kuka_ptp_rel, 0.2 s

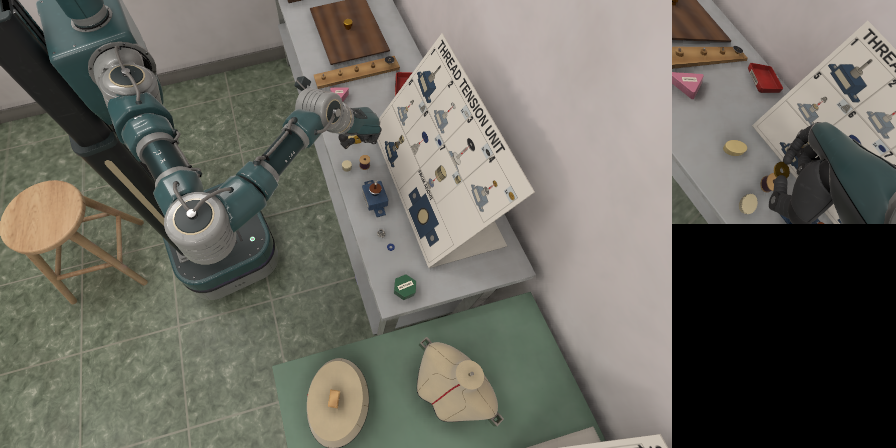R joints 75 87 -77 119 71 -55 30, 480 -328 884, 0 0 -100, 99 13 0, 9, tips 18 30 107, 18 62 108, 7 45 63, -10 43 56, -22 42 51. Torso joints 596. Base. Camera 194 -883 1690, 16 42 -89, 90 -43 -5

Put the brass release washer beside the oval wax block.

PTP_REL {A1 3.58, A2 -5.34, A3 -3.92, A4 3.20, A5 -5.71, A6 -3.34, A7 9.28}
GRIP(0.0)
SET_torso({t1 3.1})
